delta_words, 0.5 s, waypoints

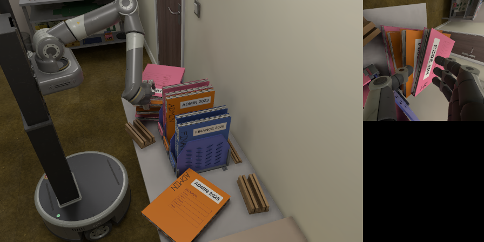R -168 985 1299, 14 61 78, -5 -78 62, 50, tips 0 -38 176, 30 35 178, 0 35 178, -30 35 178. Base. Camera 1181, 1 67 74, 100 -1 0

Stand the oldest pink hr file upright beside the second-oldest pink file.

R right 3 down 20 away 13 tipaway 3 cw 7 tipleft 7 open 1t500499500i500500500m500500500r500500500 B500500500
